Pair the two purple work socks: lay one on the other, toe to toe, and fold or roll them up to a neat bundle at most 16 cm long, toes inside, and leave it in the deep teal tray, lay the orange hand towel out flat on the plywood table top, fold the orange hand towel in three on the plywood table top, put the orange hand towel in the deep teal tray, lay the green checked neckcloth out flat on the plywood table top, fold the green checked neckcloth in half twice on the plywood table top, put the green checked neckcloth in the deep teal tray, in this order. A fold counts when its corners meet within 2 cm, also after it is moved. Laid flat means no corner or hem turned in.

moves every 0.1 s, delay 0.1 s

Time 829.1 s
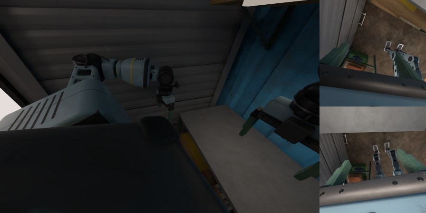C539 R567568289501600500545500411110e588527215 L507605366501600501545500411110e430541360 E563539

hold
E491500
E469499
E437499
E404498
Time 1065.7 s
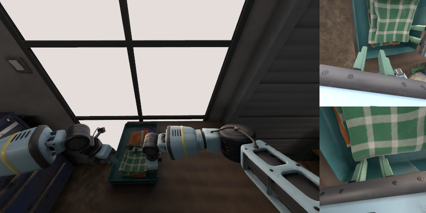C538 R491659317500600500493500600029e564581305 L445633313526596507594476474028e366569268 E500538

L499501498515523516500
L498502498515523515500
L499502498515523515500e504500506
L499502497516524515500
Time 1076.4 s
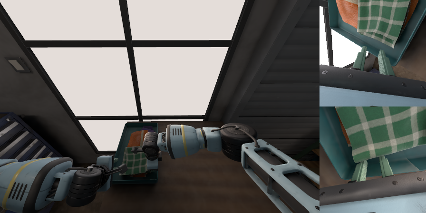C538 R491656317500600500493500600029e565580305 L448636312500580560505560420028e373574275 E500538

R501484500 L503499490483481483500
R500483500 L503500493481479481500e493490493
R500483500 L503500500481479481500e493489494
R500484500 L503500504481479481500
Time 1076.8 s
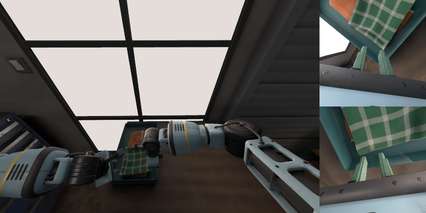C538 R492650318500600500493500600029e567577307 L449635310508591540540534415028e371571274 E500538

R500485500 L503501504480478480500
R499484501 L503499504481478481500
R499484500 L503499504481478481500
R500485499 L504500503481479480500
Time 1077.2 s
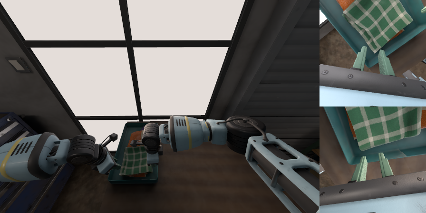C538 R491643318500600500493500600029e567573308 L450635312526595518571495429028e368568270 E500538

R500484500 L503500503480479480500
R500484500 L503500504480479481500
R500484500 L504500504481479481497
R502483501 L503501504481478481497
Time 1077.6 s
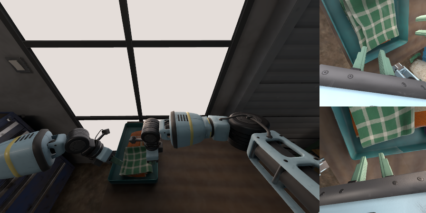C538 R491636317500600500493500600029e568570308 L452635314549587503581455462028e366569266 E500538

R504481503501501500510e504486502 L503501504482479481500
R513482510 L503505503486484485500
R524483519500502500511 L502510502491490490500
R532485525499503500500 L502513501495495495500
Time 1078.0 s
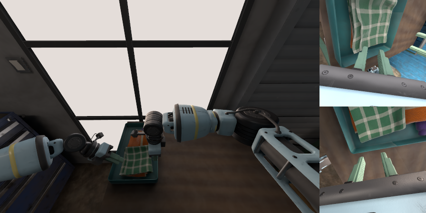C538 R495628321500600501494499600046e571565309 L453637316569572500572431497025e365572262 E500538

R535486527500503500511 L501513500
R535488527500503500500 L501513499
R533489525500503500500 L500513499
R520493516 L500508500
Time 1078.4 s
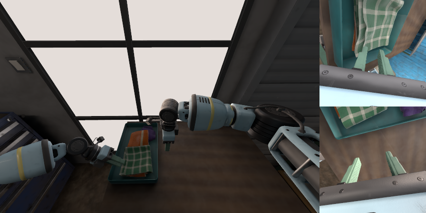C538 R508623331500600500498500600060e583561308 L453642316571570500570429501025e365575262 E500538

R507498506500501499500 L500503500
hold
hold
L502505499
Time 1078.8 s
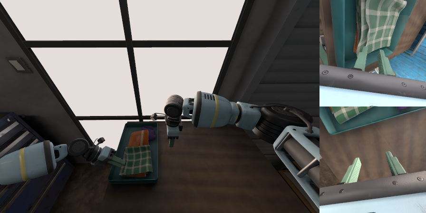C538 R514621335500600500500500600060e586560307 L453644316571571500571429500025e366576262 E500538

L504509497e502501504
L505511497
L504509498
R500499500 L503508498
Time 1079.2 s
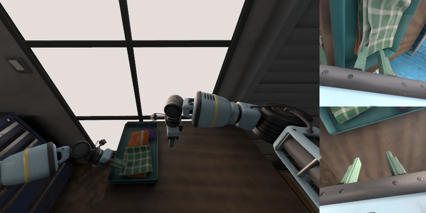C538 R513621335501600500500500600060e586560307 L455647315571571500571429500025e367577263 E500538

L502507499
L502506500
L501505501
L501503500
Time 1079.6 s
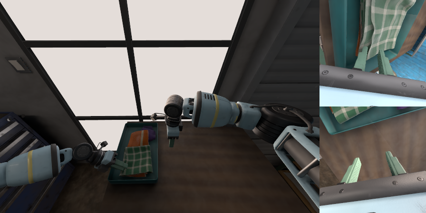C538 R513621335501600500500500600060e586560307 L456650314571571500571429500025e368579264 E500538

hold
L500500500
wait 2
L501500500
L503501500
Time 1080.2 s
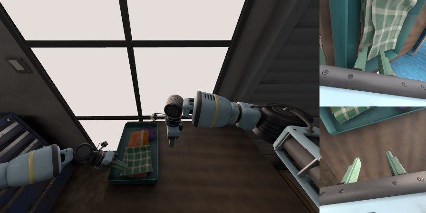C538 R513621335501600500500500600060e586560307 L456651314571571500571429500025e368579264 E500538

L504501500
L503501500
L502500500
L502500500
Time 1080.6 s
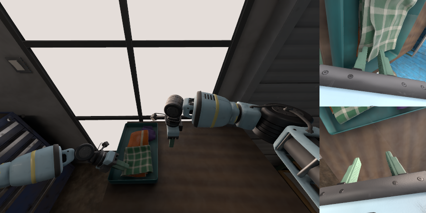C538 R513621335501600500500500600060e586560307 L457651314571571500571429500025e368580265 E500538

L502500500
hold
hold
hold
L501501500500500500497
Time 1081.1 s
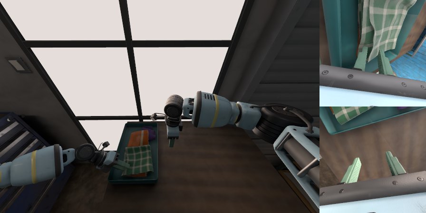C538 R513621335501600500500500600060e586560307 L458651314571571500571429500025e369580265 E500538

L502501500
L502501500500501501496
hold
L501500500500500500500
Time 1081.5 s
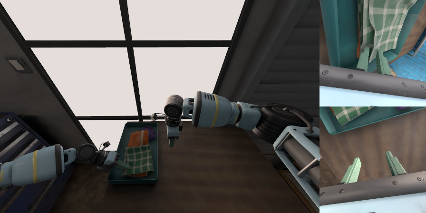C538 R513621335501600500500500600060e586560307 L458651314570571500571430500018e369580266 E500538

hold
L500500500500500500495
hold
hold
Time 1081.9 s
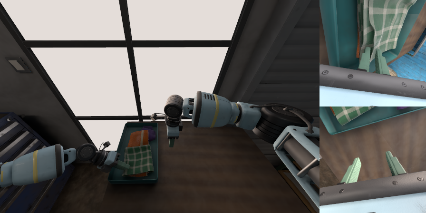C538 R513621335501600500500500600060e586560307 L458651314570571500571430500013e369580266 E500538

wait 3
L500500500500500499496
L500500500500499499494
hold
L499500500500500500497
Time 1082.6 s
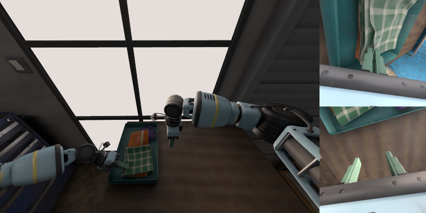C538 R513621335501600500500500600060e586560307 L458651314571570500570429500005e369580265 E500538

L499501500500500500495
hold
hold
hold
L499498500
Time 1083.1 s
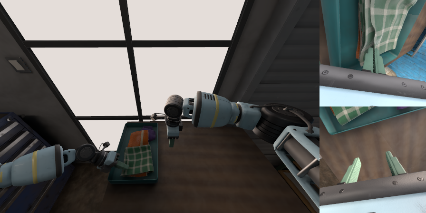C538 R513621335501600500500500600060e586560307 L458652314571570500570429500002e369580265 E500538

L499496499
L498496500
L496497500
L495498500
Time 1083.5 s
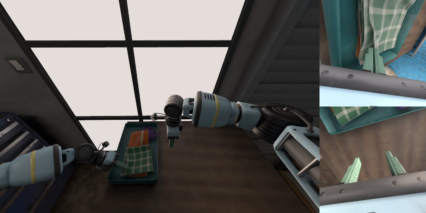C538 R513621335501600500500500600060e586560307 L457650314571571500571429500002e368580265 E500538

L495499500
L495500500
L495501500
hold
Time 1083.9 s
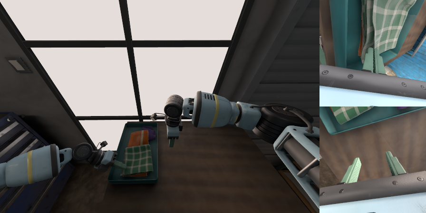C538 R513621335501600500500500600060e586560307 L455650314571570500570429500002e368579264 E500538

L499500500
hold
hold
L501499500500501500510
L502498499500501500511
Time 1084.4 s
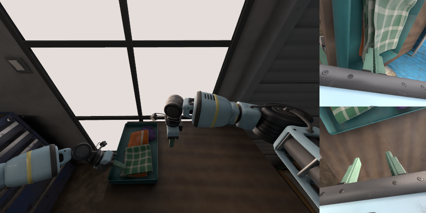C538 R513621335501600500500500600060e586560307 L455650314571571500571429500002e367579263 E500538

L503498499
L502498500500500501500
L498498500
L493497500500500500505
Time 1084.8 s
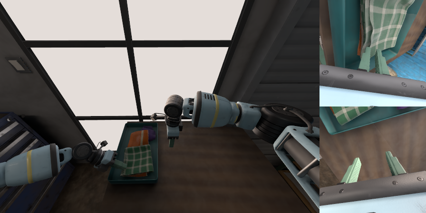C538 R513621335501600500500500600060e586560307 L455649314570571500571430500013e367579264 E500538

L490494500
L488490500500500500506
L486484501500500502500
L485479503500500505517
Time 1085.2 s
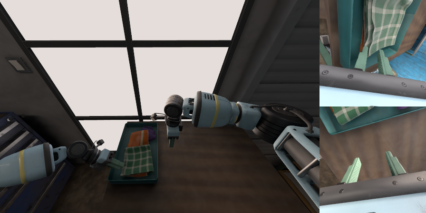C538 R513621335501600500500500600060e586560307 L451646314570571500571430500024e366576262 E500538

L486473505500501514500
L486468509499501525522
L486465512500500532500e508475526
L486466513501500533500
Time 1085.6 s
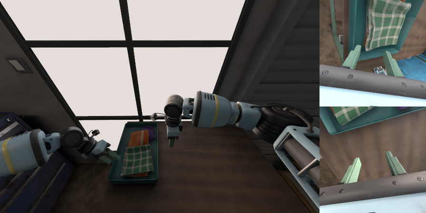C538 R514621335501600500500500600060e586560307 L444633317549587499587451500060e364569263 E500538

L491478509500500521500
L497493503500500508500
hold
hold
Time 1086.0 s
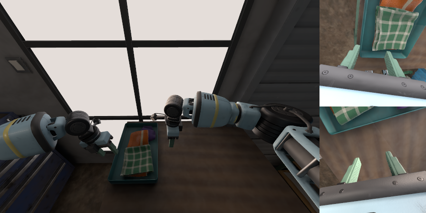C538 R513621335501600500500500600060e586560307 L441626320525597500597475500060e368563272 E500538

hold
hold
hold
hold
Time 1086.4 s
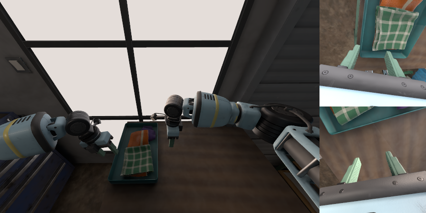C538 R513621335501600500500500600060e586560307 L441626320525597500597475499060e368563272 E500538

hold
hold
hold
hold
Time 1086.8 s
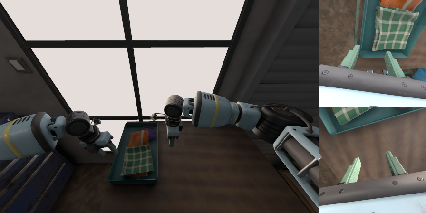C538 R513621335501600500500500600060e586560307 L441626320525597500597475499060e368563272 E500538

hold
hold
hold
hold
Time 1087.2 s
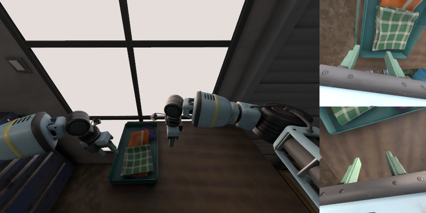C538 R513621335501600500500500600060e586560307 L441626320525597500597475499060e368563272 E500538

done
